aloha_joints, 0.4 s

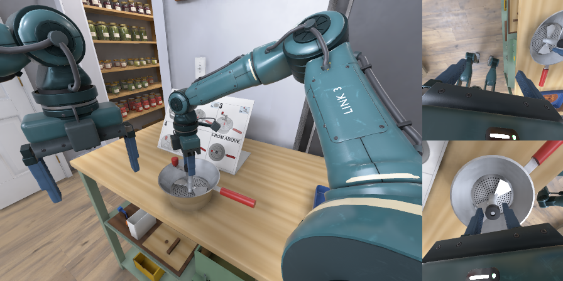R joints -44 146 27 90 131 -65 133, 499 -292 116, -2 0 -100, -95 31 1, 42. L joints 117 3 -89 78 -64 98 -103, 413 -60 250, 0 0 -100, 0 -100 0, 110. Torso joints 356. Base. Camera 101 -58 452, 69 -56 -47, -63 -78 0
[2.036, 0.050, -1.554, 1.357, -1.122, 1.703, -1.800, 1.00, -0.776, 2.550, 0.476, 1.575, 2.293, -1.129, 2.322, 0.39, 0.356, 0.000, 0.000, 0.000]

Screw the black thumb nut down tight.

[2.037, 0.050, -1.553, 1.357, -1.121, 1.704, -1.800, 1.00, -0.757, 2.472, 0.646, 1.534, 2.224, -1.331, 2.361, 0.50, 0.356, 0.000, 0.000, 0.000]
